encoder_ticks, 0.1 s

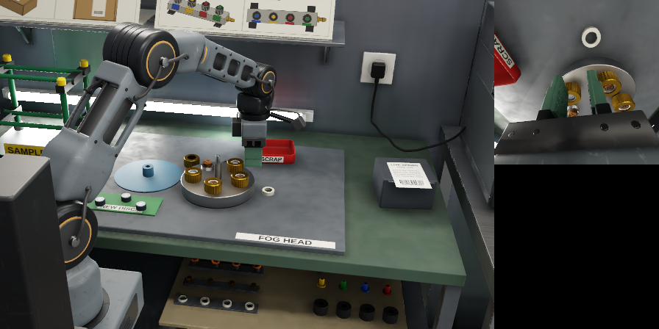R joints 30 36 81 0 62 -128, 518 -267 87, 0 -1 -100, -99 -14 0, 30. Torso joints 454. Base. Camera -670 -404 698, 88 11 -47, 14 -99 3
2390,2462,2971,2043,2757,594,30,454,0,0,2048

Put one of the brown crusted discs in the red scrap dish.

2322,2438,3006,2044,2747,662,30,454,0,0,2048
